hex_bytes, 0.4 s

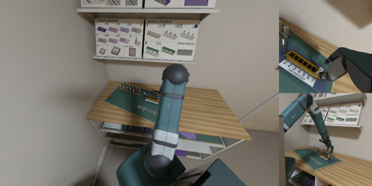R 201 684 658, -14 99 5, 42 1 91, 13, tips 15 27 125, 16 67 125, 7 43 74. Base. Head -30 44. Camera 770, 0 69 73, 100 0 0

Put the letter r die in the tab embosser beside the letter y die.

AB781F67F7C88E07DAD8E800800800800800800800800800800800800800800
